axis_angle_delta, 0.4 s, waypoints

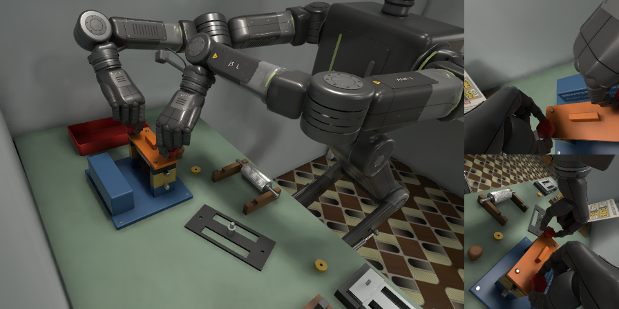R 605 -158 141, 0 0 -100, -34 94 0, 14, tips 16 27 124, 15 67 126, 7 45 63, -10 42 56, -22 42 51. L 546 -41 141, 1 0 -100, -79 -62 -1, 14, tips 12 -26 124, 16 -66 125, 7 -45 63, -10 -42 57, -22 -41 51. Base. Camera 726 467 544, -45 -66 -60, -87 47 14

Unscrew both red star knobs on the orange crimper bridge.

right position: 0.1 -0.1 0.2; rotation: -0.99 -0.02 -0.11 0.3; gripper: 0.0; thumb: 0.0 2.2 -0.7; index: 0.3 -2.3 -0.8; middle: 0.0 0.0 0.0; ring: 0.0 0.0 0.0; little: 0.1 0.0 0.0
left position: 0.1 -0.1 0.1; rotation: -0.27 0.96 0.03 0.2; gripper: 0.0; thumb: 0.8 -2.3 -0.7; index: 0.2 1.9 -0.6; middle: 0.0 0.0 0.0; ring: 0.0 0.0 0.0; little: 0.0 -0.1 0.0
base: 0.0 0.0 0.0
